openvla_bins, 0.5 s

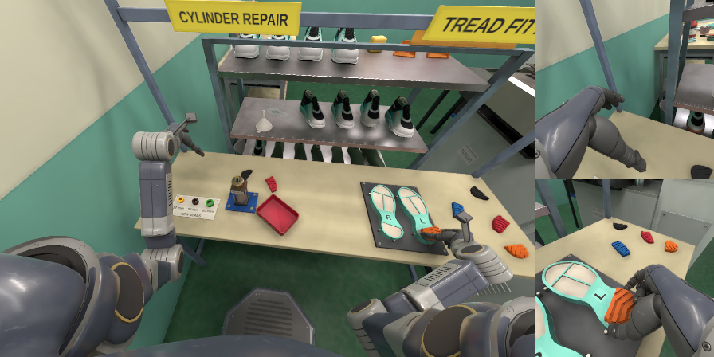R 600 194 641, -9 11 99, 99 -13 11, 42, tips 16 7 124, 15 84 125, 6 44 72, -10 40 64, -22 39 58. L -268 -131 641, 24 17 96, 62 73 -29, 96, tips 15 12 123, 21 -106 124, 4 -106 125, -13 -107 122, -28 -104 102. Base. Camera 1506, 0 -61 -79

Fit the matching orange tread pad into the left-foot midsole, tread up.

129 132 136 128 129 127 104 128 128 128 128 128 128 128 128 128 128 128 128 128 128 128 128 128 128 128 128 128 255 128 128 128 128 128 128 128 128 128 128 128 128 128 128 128 128 128 128
